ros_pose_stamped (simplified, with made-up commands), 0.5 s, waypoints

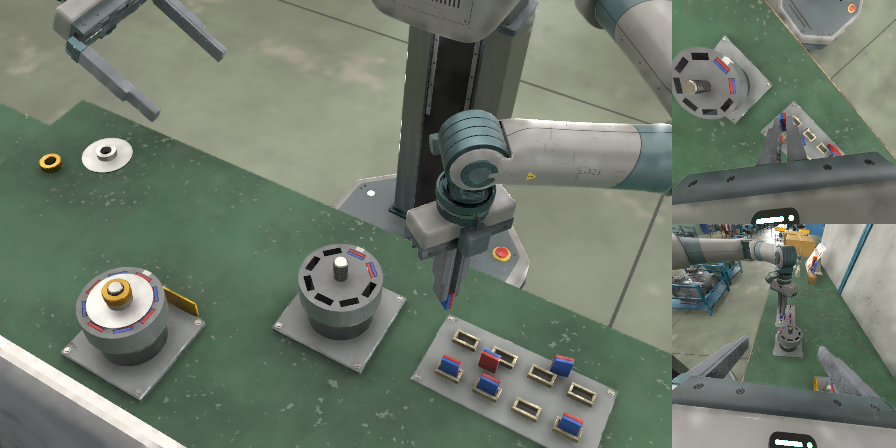R 627 -99 319, -4 86 -51, 100 1 -5, 128. L 593 302 111, 0 0 -100, -84 55 0, 9. Camera 1182 503 936, -55 -36 -75, -55 84 0
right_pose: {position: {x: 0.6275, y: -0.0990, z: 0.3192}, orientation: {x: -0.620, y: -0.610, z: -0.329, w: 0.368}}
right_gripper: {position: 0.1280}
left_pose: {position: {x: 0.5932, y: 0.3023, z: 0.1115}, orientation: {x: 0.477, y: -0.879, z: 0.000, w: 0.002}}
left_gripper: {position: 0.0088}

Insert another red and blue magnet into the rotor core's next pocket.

right_pose: {position: {x: 0.6275, y: -0.0993, z: 0.3192}, orientation: {x: -0.619, y: -0.610, z: -0.330, w: 0.368}}
left_pose: {position: {x: 0.6272, y: 0.2451, z: 0.1452}, orientation: {x: 0.180, y: -0.984, z: 0.003, w: 0.000}}
left_gripper: {position: 0.0000}
